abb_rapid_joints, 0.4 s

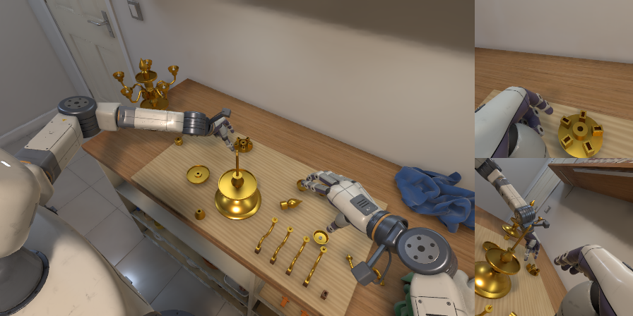R joints 57 79 -49 109 138 -49 -55, 497 -246 1091, 22 49 -84, 34 77 54, 96, tips 15 -12 123, 21 106 124, 4 106 125, -13 107 122, -28 104 102. L joints 82 40 -94 92 40 -60 116, 695 157 926, 30 -40 -87, -80 -60 0, 56, tips 15 1 125, 15 -95 125, 6 -44 74, -10 -40 66, -21 -39 60. Torso joints 675. Base. Camera 131 -288 1603, 54 40 -74, 59 -81 -1
T_ROB_R: MoveAbsJ [57.0,79.0,-48.8,108.8,138.3,-48.8,-54.7], vmax, fine, tool0;
T_ROB_R: g_MoveTo 96.0;
T_ROB_R: Set_thumb [14.9,-12.1,123.1];
T_ROB_R: Set_index [21.1,105.7,124.2];
T_ROB_R: Set_middle [4.0,106.3,125.3];
T_ROB_R: Set_ring [-12.5,106.7,121.6];
T_ROB_R: Set_little [-28.1,104.4,102.2];
T_ROB_L: MoveAbsJ [82.3,39.6,-93.9,92.4,40.0,-60.2,115.6], vmax, fine, tool0;
T_ROB_L: g_MoveTo 55.6;
T_ROB_L: Set_thumb [15.0,1.4,124.8];
T_ROB_L: Set_index [14.9,-94.7,125.3];
T_ROB_L: Set_middle [6.5,-43.6,74.3];
T_ROB_L: Set_ring [-9.6,-40.1,65.9];
T_ROB_L: Set_little [-21.1,-38.8,59.6];
Set_torso [675.1];
Set_base [0.0,0.0,0.0];

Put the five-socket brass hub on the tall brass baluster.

T_ROB_R: MoveAbsJ [57.1,79.1,-48.8,108.9,138.2,-48.8,-54.6], vmax, fine, tool0;
T_ROB_R: Set_thumb [14.9,-12.0,123.1];
T_ROB_L: MoveAbsJ [80.5,33.9,-93.6,86.0,38.8,-59.2,115.8], vmax, fine, tool0;
T_ROB_L: g_MoveTo 45.4;
T_ROB_L: Set_thumb [15.1,-3.7,124.8];
T_ROB_L: Set_index [14.9,-84.6,125.3];
T_ROB_L: Set_middle [6.4,-43.6,74.4];
T_ROB_L: Set_ring [-9.7,-40.1,65.8];
T_ROB_L: Set_little [-20.9,-38.8,59.6];
Set_base [0.0,0.1,0.0];
